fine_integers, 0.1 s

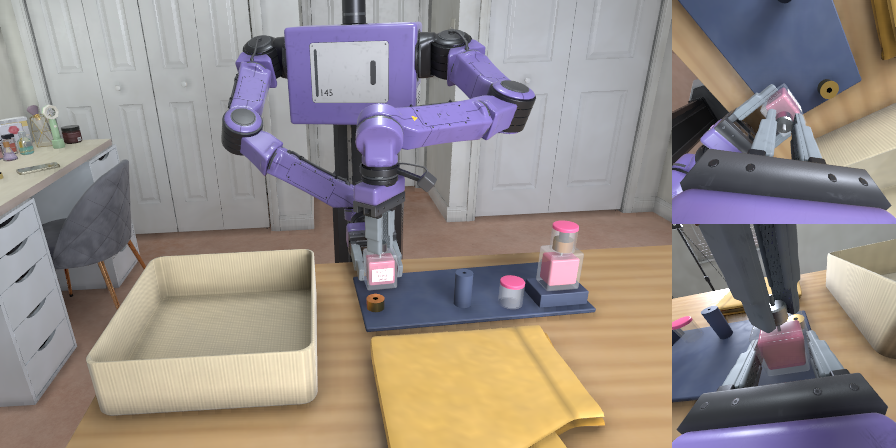R 567 143 40, 91 33 -26, 34 -94 0, 62. L 570 144 96, 0 0 -100, 90 -44 0, 24. Camera 1398 271 491, -89 -23 -39, -23 97 -4
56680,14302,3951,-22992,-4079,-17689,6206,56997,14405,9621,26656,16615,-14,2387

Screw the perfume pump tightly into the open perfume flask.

56671,14271,3922,-22963,-4066,-17724,5201,57091,14482,9506,30384,8117,-30,0
